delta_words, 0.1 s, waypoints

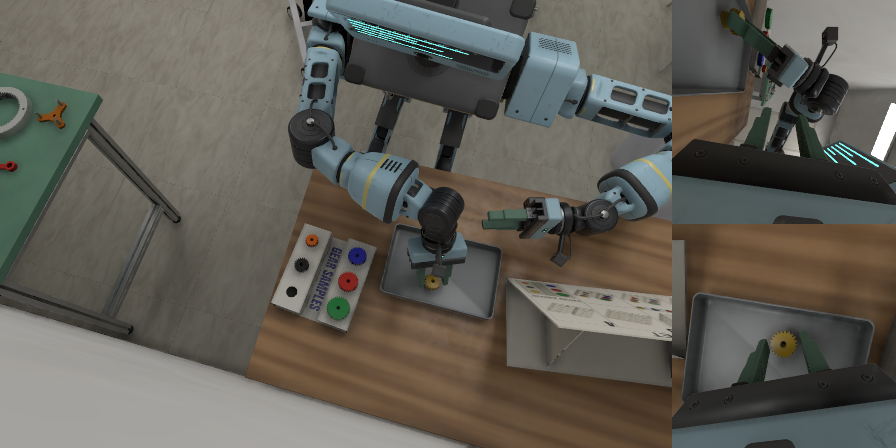R 181 977 253, 4 91 -40, -99 0 -12, 43. L 294 881 355, -100 1 0, -1 -100 0, 36. Base. Camera 1792, -3 93 37, 100 3 0

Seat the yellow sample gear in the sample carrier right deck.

R right 1 up 1 cw 1 close 40 L right 0 tipright 1 B500500500
